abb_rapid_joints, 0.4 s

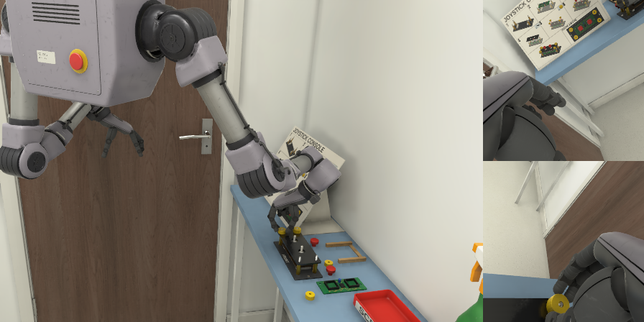R joints 6 29 80 65 -93 -100, 376 -374 865, 0 1 -100, -9 100 1, 20, tips 16 29 124, 22 64 124, 5 64 125, -12 42 56, -28 39 51. L joints -17 -2 139 25 -94 -39, 320 190 1019, 0 0 -100, -70 72 0, 96, tips 15 12 123, 26 -105 124, 5 -106 125, -16 -106 122, -40 -102 103. Torso joints 615. Base. Camera -721 -684 1484, 87 37 -34, 41 -91 6
T_ROB_R: MoveAbsJ [5.9,28.7,79.9,65.4,-93.4,-99.8], vmax, fine, tool0;
T_ROB_R: g_MoveTo 19.5;
T_ROB_R: Set_thumb [15.8,29.5,123.9];
T_ROB_R: Set_index [22.0,64.0,124.5];
T_ROB_R: Set_middle [5.0,64.1,125.5];
T_ROB_R: Set_ring [-11.7,42.4,55.9];
T_ROB_R: Set_little [-27.6,39.5,51.1];
T_ROB_L: MoveAbsJ [-17.3,-1.6,139.2,24.7,-94.2,-38.6], vmax, fine, tool0;
T_ROB_L: g_MoveTo 96.0;
T_ROB_L: Set_thumb [15.0,12.0,123.1];
T_ROB_L: Set_index [25.9,-105.4,124.4];
T_ROB_L: Set_middle [5.0,-106.2,125.3];
T_ROB_L: Set_ring [-16.1,-106.4,121.7];
T_ROB_L: Set_little [-39.7,-102.0,103.2];
Set_torso [614.7];
Set_base [0.0,0.0,0.0];

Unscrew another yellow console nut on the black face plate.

T_ROB_R: MoveAbsJ [-5.3,32.8,90.9,67.8,-71.9,-72.8], vmax, fine, tool0;
T_ROB_R: g_MoveTo 26.1;
T_ROB_R: Set_thumb [16.2,26.1,124.0];
T_ROB_R: Set_index [22.1,68.4,124.9];
T_ROB_R: Set_middle [5.0,67.7,125.2];
T_ROB_R: Set_ring [-11.8,42.2,55.8];
T_ROB_R: Set_little [-27.7,39.0,51.1];
T_ROB_L: MoveAbsJ [-17.4,-1.5,139.2,24.8,-94.2,-38.5], vmax, fine, tool0;
Set_base [0.0,-0.1,0.0];
